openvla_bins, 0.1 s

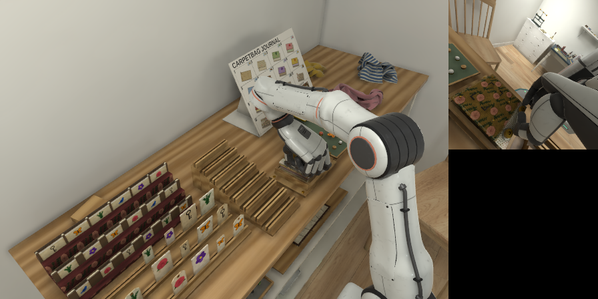R 252 70 1094, 2 77 64, 87 30 -38, 8, tips 25 45 155, 25 88 157, 9 61 103, -14 57 89, -31 55 82. Base. Camera 1634, -3 -76 -65

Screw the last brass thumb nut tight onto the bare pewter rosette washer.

129 128 128 126 98 103 15 128 128 128 128 128 128 128 128 128 128 128 130 128 128 128 128 128 128
